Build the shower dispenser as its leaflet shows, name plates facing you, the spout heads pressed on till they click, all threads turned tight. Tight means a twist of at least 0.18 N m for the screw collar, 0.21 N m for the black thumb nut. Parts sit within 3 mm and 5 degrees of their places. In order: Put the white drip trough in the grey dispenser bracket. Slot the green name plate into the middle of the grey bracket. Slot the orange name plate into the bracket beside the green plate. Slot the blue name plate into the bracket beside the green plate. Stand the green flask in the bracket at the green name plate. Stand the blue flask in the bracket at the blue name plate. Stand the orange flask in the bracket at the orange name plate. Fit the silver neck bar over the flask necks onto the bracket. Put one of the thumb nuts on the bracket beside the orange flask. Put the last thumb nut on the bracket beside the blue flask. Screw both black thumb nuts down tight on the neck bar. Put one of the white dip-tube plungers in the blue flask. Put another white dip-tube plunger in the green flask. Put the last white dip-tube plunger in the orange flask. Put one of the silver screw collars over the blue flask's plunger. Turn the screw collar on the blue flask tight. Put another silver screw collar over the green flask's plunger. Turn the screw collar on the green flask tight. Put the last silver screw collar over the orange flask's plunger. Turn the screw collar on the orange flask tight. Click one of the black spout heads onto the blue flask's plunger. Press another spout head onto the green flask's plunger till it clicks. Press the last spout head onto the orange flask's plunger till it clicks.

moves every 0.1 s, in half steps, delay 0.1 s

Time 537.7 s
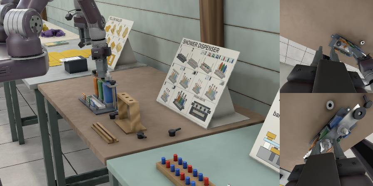C516 R450626746502600502496502400042e430513706 L431596790500600500565500424028e397485762

R499498498497392497500
R499498498499392498500
R499498498496394499500
R501500498496394499500
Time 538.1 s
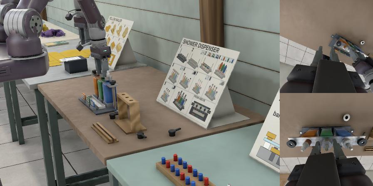C516 R450626746502600502569500427042e430513706 L431596791500600500565500424028e397485762

R501500498498400499500
R499498498499438498500
R499496498501478498500
R499498498500496500500
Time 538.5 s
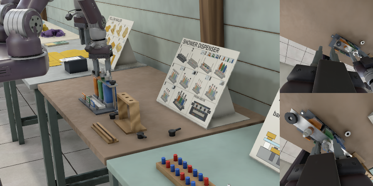C516 R450626746502600501597498476042e430513706 L431596791500600500565500424028e397485762

R499498498500500500460
R499498498500502500460
R499498498500500500462
R499498498500500500500
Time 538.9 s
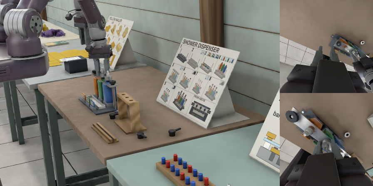C516 R451626746502600501597498477031e430513706 L431596791500600500565500424028e397485762

R499498498500508500500
R499498498502546501500
R499498498502586501500
R497498497503606503500
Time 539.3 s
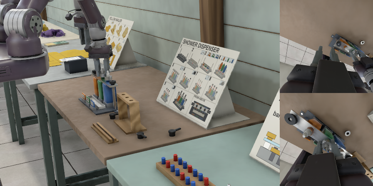C516 R451626746502600501593498463030e430513706 L431596791500600500565500424028e397485762

R497498497505608504500
R497500497506610502500
R497500497503610503500e505498505 Le502504501
R496498499505610504500
